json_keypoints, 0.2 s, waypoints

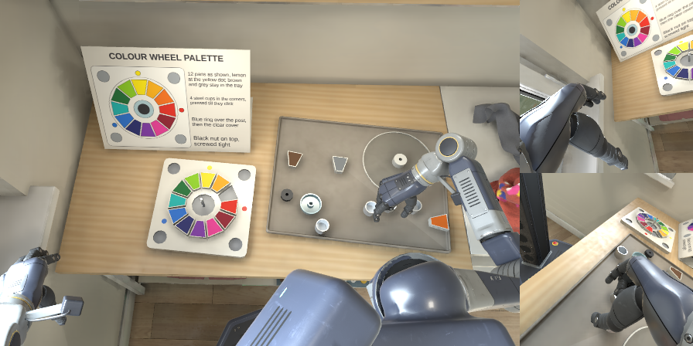R 288 -385 824, -27 5 -96, 17 99 0, 37, tips 15 11 125, 15 82 126, 6 44 74, -10 40 66, -22 39 59. L 316 353 1052, 0 0 -100, -100 0 0, 96, tips 15 12 123, 21 -106 124, 4 -106 125, -13 -107 122, -28 -104 102. Base. Camera 70 39 1847, 39 -13 -91, -33 -95 0
{"right": {"points": [319.9, -390.3, 939.9, 283.2, -412.5, 824.3, 292.7, -356.8, 824.4], "thumb": [14.6, 11.4, 124.5], "index": [14.6, 82.4, 125.6], "middle": [6.4, 43.5, 74.2], "ring": [-10.2, 40.0, 66.1], "little": [-21.7, 39.3, 59.4]}, "left": {"points": [316.4, 353.0, 1171.9, 258.1, 352.8, 1052.0, 374.1, 352.8, 1051.7], "thumb": [15.0, 12.0, 123.1], "index": [21.1, -105.7, 124.2], "middle": [4.0, -106.2, 125.3], "ring": [-12.6, -106.9, 121.5], "little": [-28.2, -104.4, 102.2]}, "base": [0.0, 0.0, 0.000]}

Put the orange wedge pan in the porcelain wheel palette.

{"right": {"points": [304.1, -453.3, 938.1, 261.3, -471.5, 823.9, 275.8, -416.8, 823.8], "thumb": [14.7, 12.2, 124.5], "index": [14.7, 82.6, 125.6], "middle": [6.4, 43.6, 73.8], "ring": [-10.3, 40.0, 65.9], "little": [-21.5, 39.3, 59.5]}, "left": {"points": [316.3, 353.0, 1172.0, 258.1, 352.8, 1052.1, 374.1, 352.8, 1051.9]}, "base": [0.0, -0.1, 0.000]}
